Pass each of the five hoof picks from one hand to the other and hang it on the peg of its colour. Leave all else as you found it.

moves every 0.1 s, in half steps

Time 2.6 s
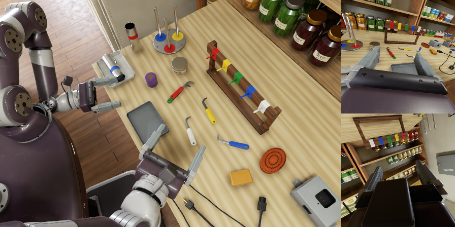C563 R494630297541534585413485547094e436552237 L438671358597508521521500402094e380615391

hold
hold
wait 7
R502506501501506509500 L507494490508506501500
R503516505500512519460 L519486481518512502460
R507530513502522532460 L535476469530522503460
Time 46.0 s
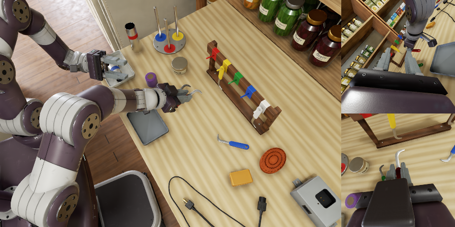C563 R499687358569558542547507412017e443598296 L447658371596500473486587452040e388592370

R522480459563506505500e532486479 Le500500500
R517482466565500514500e541492475
R514484469562496522500e550500470 L501500496500502500500
R511484472560492529500e554504469 L506498494
R511484472556488536500 L521504481500506500500
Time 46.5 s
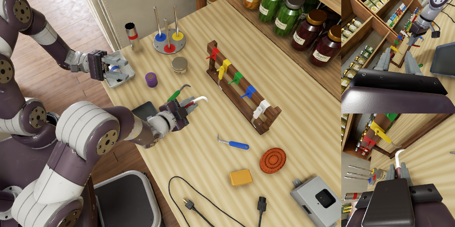C563 R503683350559539571541561432017e453596289 L448659370596500471486587452040e389592370

R509486471552484542500 L537510468500512500500
R510488469544484547500 L561518454500520500500
R509488471536482551500 L578524441500526500500
R509488471529480555500 L586526435500528500500
R509490471523478560500 L586528433500528500500
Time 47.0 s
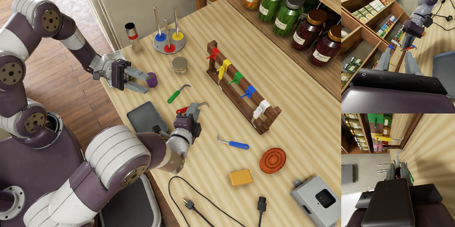C563 R505680343530532590511592463017e468597277 L467665356587500451476586456040e406597370

R507490471517478560500 L584528432502528501500
R505490470510478560500 L584526432502528501500
R505490470505478556500 L581526436500528500500
R507492473501478551500 L576524440500526500500
R507492479499482537500 L559520454500518500500
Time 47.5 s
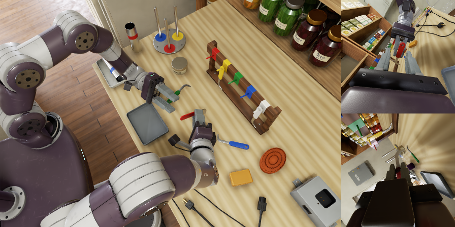C563 R506678336494533594470589467017e478599265 L489672340572500431466587464040e427607364

R504494487499490523500 L539512470500512500500
R500496494501496511500 L517504485
R499496497
R499498497500500500500
hold
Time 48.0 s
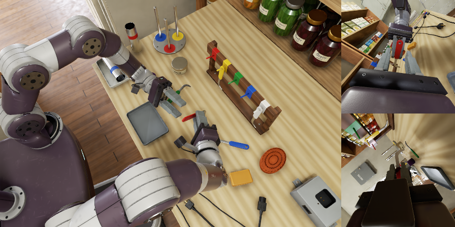C563 R506678335489533594464587465017e480600263 L493673337570499428464587465040e432610362

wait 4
L498498499
hold
hold
L506500494
L514500490
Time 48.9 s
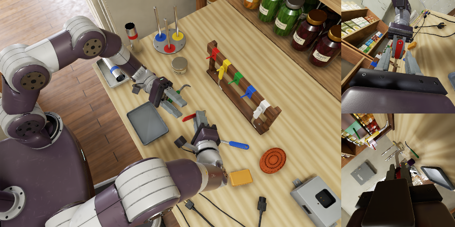C563 R506678335489533594464587465017e480600263 L494674337570499428465587465040e432610361

L522502482
L526504477
L526504477501498498500
L522502478
L514500483
